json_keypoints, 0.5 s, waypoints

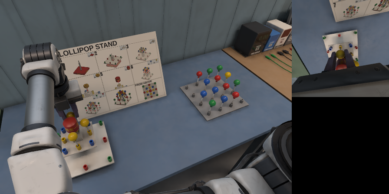R 747 233 173, 4 1 -100, -23 -97 -2, 27. Base. Camera 299 259 636, 56 -42 -72, -61 -79 -2
{"arm": {"points": [742.1, 232.3, 293.2, 752.3, 255.8, 173.6, 741.5, 210.6, 172.9]}, "base": [0.0, 0.0, 0.000]}

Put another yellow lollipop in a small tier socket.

{"arm": {"points": [741.7, 231.4, 293.4, 754.3, 262.9, 174.3, 739.3, 203.2, 172.8]}, "base": [0.5, 0.0, 0.001]}
